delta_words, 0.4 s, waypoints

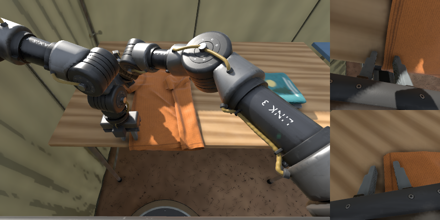R -206 496 547, -41 78 46, 68 -8 73, 34. L -127 499 268, 8 100 0, 100 -8 -1, 34. Base. Head 0 52. Camera 1293, 0 79 62, 100 0 0

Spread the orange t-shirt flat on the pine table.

R right 3 down 3 away 5 tipaway 0 close 17 L right 4 down 1 tipaway 0 close 17 B500500500 E500499
